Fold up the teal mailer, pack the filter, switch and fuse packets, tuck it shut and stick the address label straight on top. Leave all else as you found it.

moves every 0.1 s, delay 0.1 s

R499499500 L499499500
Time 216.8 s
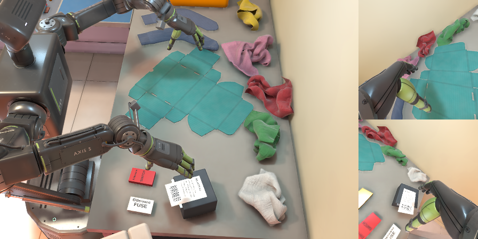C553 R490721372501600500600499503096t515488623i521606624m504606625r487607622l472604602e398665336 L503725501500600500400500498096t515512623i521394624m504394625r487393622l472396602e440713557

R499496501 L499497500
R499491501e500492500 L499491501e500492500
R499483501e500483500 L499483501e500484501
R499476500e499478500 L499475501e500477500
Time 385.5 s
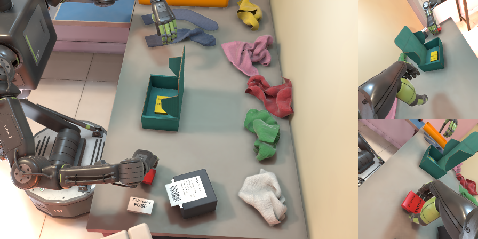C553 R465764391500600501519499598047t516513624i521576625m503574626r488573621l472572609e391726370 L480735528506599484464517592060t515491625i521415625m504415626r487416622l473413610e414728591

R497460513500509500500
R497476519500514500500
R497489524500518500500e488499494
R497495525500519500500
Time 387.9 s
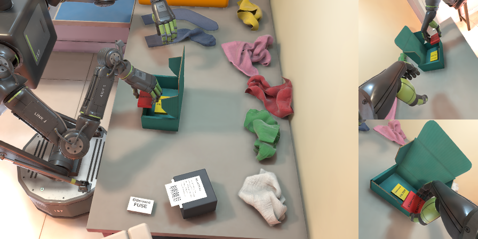C553 R470746462500600500600500498047t515513625i521576626m504574626r488574622l472572609e416736403 L480735528506599484464517592060t515491625i521415625m504415626r487416622l473413610e414728591

R531524516
R519534506
R508536499
R501531498
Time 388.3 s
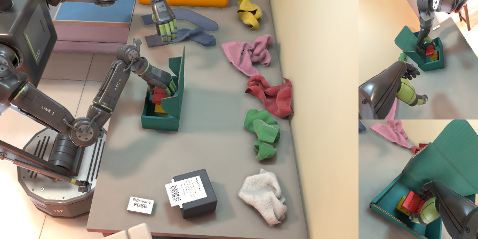C553 R482756471500600499600500496047t515513625i521576626m504574626r488574622l472572609e418737412 L480735529506598484464517592060t515491625i521415625m504415626r487416622l473413610e414728591

R499519498
R499508499
Rt501513498
hold
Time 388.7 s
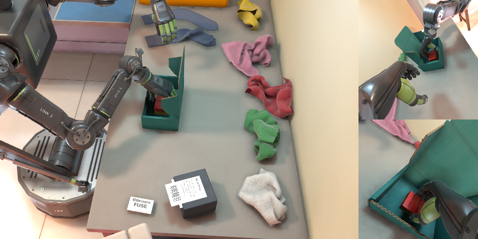C553 R482765470500600499600500496047t515513625i521576626m504574626r488574622l472572609e415741411 L480735528506598484464517592060t515491625i521415625m504415626r487416622l473413610e414728591

hold
hold
R499499498
hold
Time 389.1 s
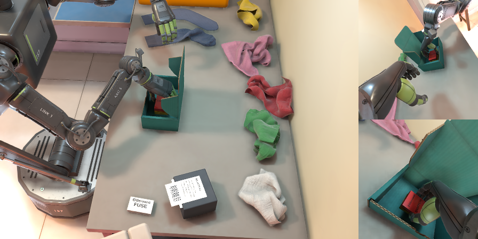C553 R482765470500600499600499496047t516513624i521576626m504574626r488574622l472572609e415741411 L480735528506598484464517592060t515491625i521415625m504415626r487416622l473413610e414728591

R499499498
hold
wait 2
Rt499506499i500497499m500497499r500499500
Rt499500500i500499500m500499500r500499500
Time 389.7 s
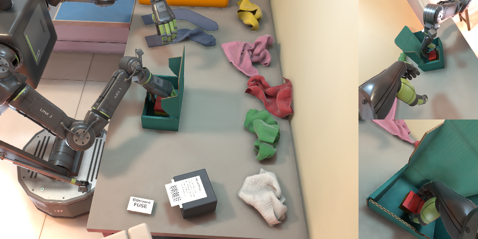C553 R482765470500600499600500496047t516513624i521576626m504574626r488574622l472572609e415741411 L480735528506598484464517592060t515491625i521415625m504415626r487416622l473413610e414728591

Rt500498500i500502500m500502500r500502500l500502500
Rt500497500i500505500m500505500r500505500l500505500
Rt500491500i500512500m500513500r500514500l500515500
Rt499490500i500512500m500514499r500515500l500518499
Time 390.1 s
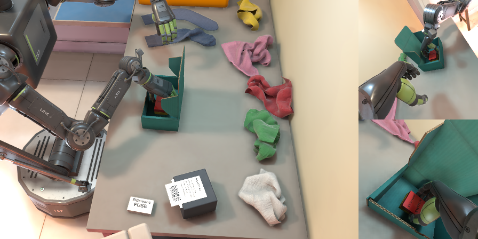C553 R482765470500600499600500496052t516511624i521578626m504577626r488576622l472574609e415741411 L480735528506598484464517592060t515491625i521415625m504415626r487416622l473413610e414728591

Rt499495500m500510499
Rl501505499
Rr500501500l501501500
Rt500501500m500499500
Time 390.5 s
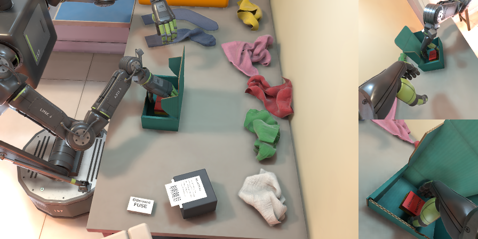C553 R482765470500600499600500496072t515503624i521590626m504590625r488590622l472592608e415741411 L480735528506598484464517592060t515491625i521415625m504415626r487416622l473413610e414728591

Rm500499500
hold
R498487499e505493499
R496466499e512486500
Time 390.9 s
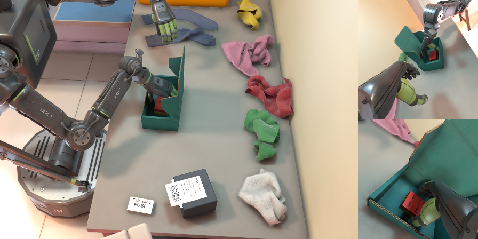C553 R482765470500600499600500496071t515504624i521590626m504590625r488591622l473592608e415741411 L480735528506598484464517592060t515491625i521415625m504415626r487416622l473413610e414728591

R488455496e512485498
R475459491e505490492
R467470479
R466482467
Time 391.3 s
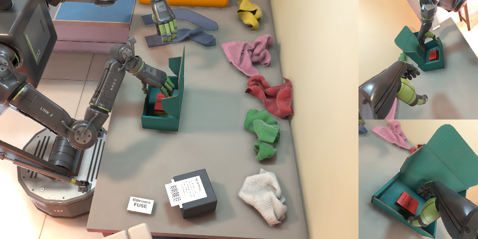C553 R475748468501600500600499496071t515504624i521590626m504590625r488591622l473592608e418736409 L480735529506598484464517592060t515491625i521415625m504415626r487416622l473413610e414728591

R471492457
R478497451 L499499499
R484499448500497501500
R488499447500493501500
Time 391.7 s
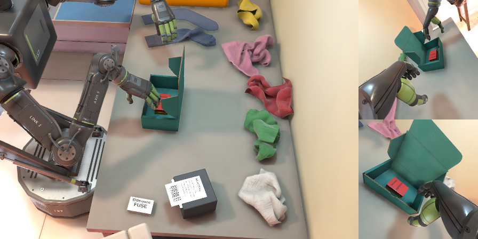C553 R464745449501600500600499497071t515504624i521590626m504590625r488591622l473592608e410736394 L480735528506598484464517592060t515491625i521415625m504415626r487416622l473413610e414728591

R492500450500488501500
R496501457500484501500
R499501462500482500500
R501500465500481500500
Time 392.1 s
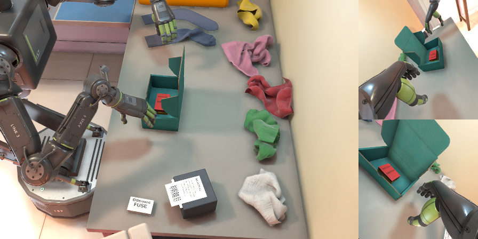C553 R462745429500600500599500516071t515504624i521590626m504590625r488591622l473592608e394732376 L480735528506598484464517592060t515491625i521415625m504415626r487416622l473413610e414728591

R501500466500481500500
R501500466500481500500
R501501465500481500500
R501500466500481500500
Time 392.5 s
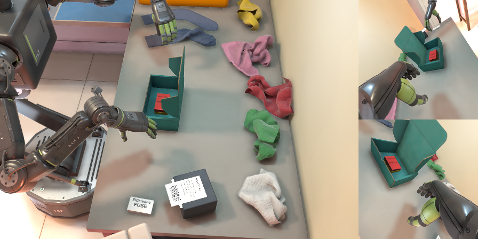C553 R463746412500600500589500546071t515504624i521590626m504590625r488591622l473592608e381723364 L480735528506599484464517592060t515491625i521415625m504415626r487416622l473413610e414728591

R501500466500480500500
R501500466500480500500
R501500466500481500500
R501500466500481499500
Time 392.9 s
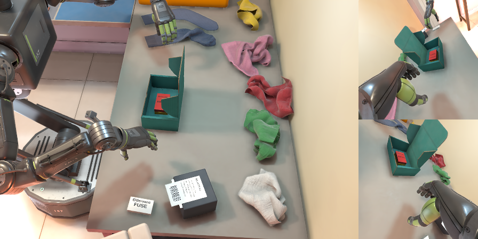C553 R463746399500600501575500567071t515504624i521590626m504590625r488591622l473592608e378720362 L480735528506599484464517592060t515491625i521415625m504415626r487416622l473413610e414728591

R501501466499480499500
R501500466499480500500
R502500466499481500500
R502500466500481500500
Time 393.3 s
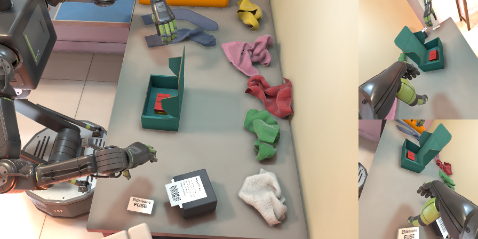C553 R464747384501600500553499585071t515504624i521590626m504590625r488591622l473592608e382718362 L480735528506599484464517592060t515491625i521415625m504415626r487416622l473413610e414728591

R501500466499480500500
R501500466499480500500
R501510471499483500500
R501527480500488500500
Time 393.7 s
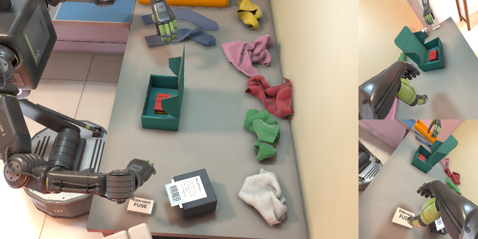C553 R465748370501600501527499596071t515504624i521590626m504590625r488591622l473592608e391716365 L480735528506599484464517592060t515491625i521415625m504415626r487416622l473413610e414728591

R500529489499493500500
R500515495
R499502499
hold
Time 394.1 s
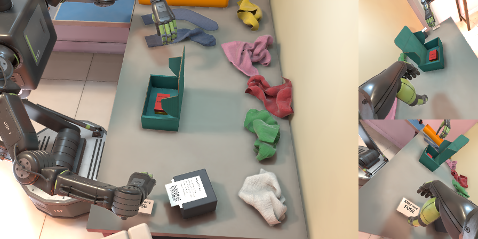C553 R465757365500600500518500598071t515504624i521590626m504590625r488591622l473592608e397716368 L480735528506599484464517592060t515491625i521415625m504415626r487416622l473413610e414728591

hold
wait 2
R500499502
hold
hold
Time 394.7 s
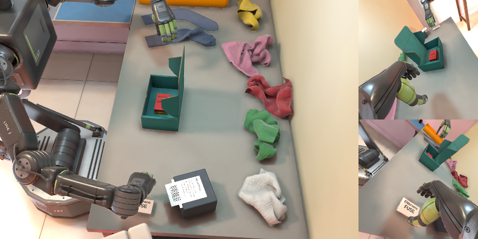C553 R465757365501600500518500598071t515504624i521590626m504590625r488591622l473592608e397716368 L480735528506599484464517592060t515491625i521415625m504415626r487416622l473413610e414728591

hold
R499513501
R499527500
R499531500
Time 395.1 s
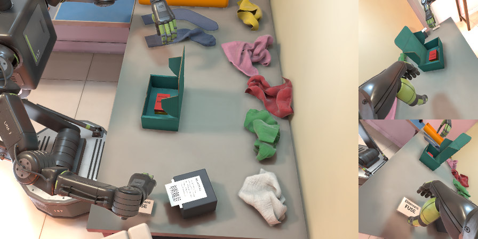C553 R465761365500600500518500598071t515504624i521590626m504590625r488591622l473592608e397717368 L480735528506599484464517592060t515491625i521415625m504415626r487416622l473413610e414728591

R499524501
R499514501500500500500
hold
hold
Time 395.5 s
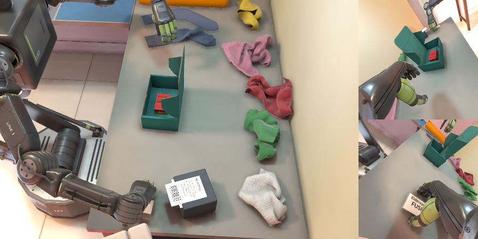C553 R465770365500600500518500598071t515504624i521590626m504590625r488591622l473592608e397720370 L480735528506599484464517592060t515491625i521415625m504415626r487416622l473413610e414728591

hold
Rt500506500i500496500m500495500r500496500l500495501
hold
Rt500505500i500496500m500495500r500495500l500495500
Rt500505500i500495500m500495500r500495500l500496500
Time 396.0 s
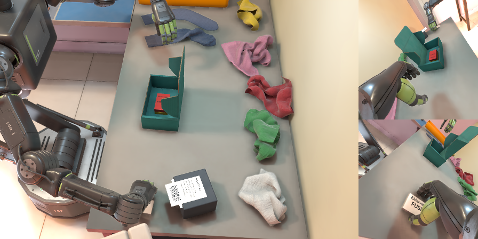C553 R465770365500600500518500598063t515509624i521587626m504586625r488587622l473587609e397720370 L480735528506599484464517592060t515491625i521415625m504415626r487416622l473413610e414728591

Rt500505500m500495500r500495500l500496500
Ri500495500m500495500r500495500l500495500
Rt500504500i500495500m500495500r500495500l500496500
Rt500504500i500495500m500495500r500495500l500496500
